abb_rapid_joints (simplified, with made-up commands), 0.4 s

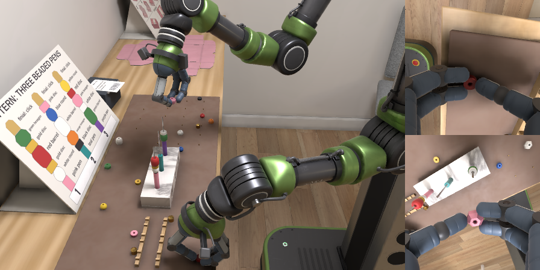R joints -29 26 100 23 -93 151, 544 84 220, -1 0 -100, -40 -92 1, 10, tips 0 -14 129, 12 13 131, -12 14 131. L joints 26 -8 107 19 -58 152, 463 371 12, 7 1 -100, 100 4 7, 7, tips 0 12 129, 12 -12 130, -12 -12 130. Torso joints 650. Base. Camera 423 858 666, 5 -82 -57, -100 -6 0
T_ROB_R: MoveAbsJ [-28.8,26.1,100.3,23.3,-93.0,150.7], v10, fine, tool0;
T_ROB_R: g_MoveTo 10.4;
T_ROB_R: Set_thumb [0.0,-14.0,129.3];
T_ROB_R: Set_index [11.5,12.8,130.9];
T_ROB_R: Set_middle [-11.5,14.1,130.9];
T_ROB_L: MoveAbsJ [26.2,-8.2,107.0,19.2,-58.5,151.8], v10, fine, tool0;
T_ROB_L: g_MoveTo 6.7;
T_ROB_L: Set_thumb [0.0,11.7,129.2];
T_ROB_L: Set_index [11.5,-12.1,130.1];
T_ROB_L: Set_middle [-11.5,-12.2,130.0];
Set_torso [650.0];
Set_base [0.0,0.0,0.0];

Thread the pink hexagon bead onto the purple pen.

T_ROB_R: MoveAbsJ [-27.1,26.4,96.7,21.8,-88.9,150.9], v80, fine, tool0;
T_ROB_R: g_MoveTo 0.0;
T_ROB_R: Set_thumb [0.0,-11.5,128.0];
T_ROB_R: Set_index [11.5,10.8,130.0];
T_ROB_R: Set_middle [-11.5,12.0,130.3];
T_ROB_L: MoveAbsJ [26.2,-8.3,107.0,19.3,-58.4,151.7], v10, fine, tool0;
T_ROB_L: g_MoveTo 4.0;
T_ROB_L: Set_thumb [0.0,9.9,127.9];
T_ROB_L: Set_index [11.5,-10.2,129.2];
T_ROB_L: Set_middle [-11.5,-11.2,129.5];
Set_base [0.1,0.2,0.0];
